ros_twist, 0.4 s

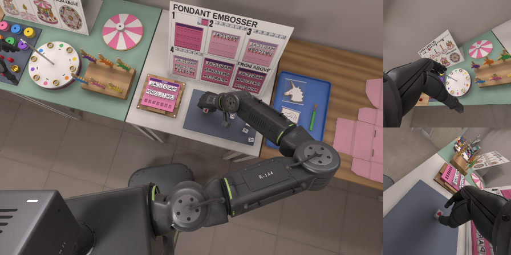R 378 -326 47, 1 1 -100, 53 85 1, 12, tips 13 22 104, 12 57 105, 6 36 62, -9 34 55, -18 33 50. L 510 203 350, 0 0 -100, -100 0 0, 81, tips 13 10 103, 18 -89 104, 3 -90 105, -11 -90 102, -24 -88 86. Base. Camera 140 -239 909, 20 -2 -98, -17 -99 -1

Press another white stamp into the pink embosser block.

right_twist: {linear: {x: 0.001, y: 0.001, z: -0.001}, angular: {x: 0.00, y: 0.00, z: 0.00}}
right_gripper: {position: 0.012}
right_thumb: {thumb_x: 0.000, thumb_y: 0.000, thumb_z: 0.000}
right_index: {index_x: 0.000, index_y: 0.000, index_z: 0.000}
right_middle: {middle_x: 0.000, middle_y: 0.000, middle_z: 0.000}
right_ring: {ring_x: 0.000, ring_y: 0.000, ring_z: 0.000}
right_little: {little_x: 0.000, little_y: 0.000, little_z: 0.000}
left_twist: {linear: {x: 0.001, y: 0.000, z: 0.000}, angular: {x: 0.00, y: 0.00, z: 0.00}}
left_gripper: {position: 0.081}
left_thumb: {thumb_x: 0.000, thumb_y: 0.000, thumb_z: 0.000}
left_index: {index_x: 0.000, index_y: 0.000, index_z: 0.000}
left_middle: {middle_x: 0.000, middle_y: 0.000, middle_z: 0.000}
left_ring: {ring_x: 0.000, ring_y: 0.000, ring_z: 0.000}
left_little: {little_x: 0.000, little_y: 0.000, little_z: 0.000}
cmd_vel: {linear: {x: 0.000, y: 0.000}, angular: {z: 0.000}}
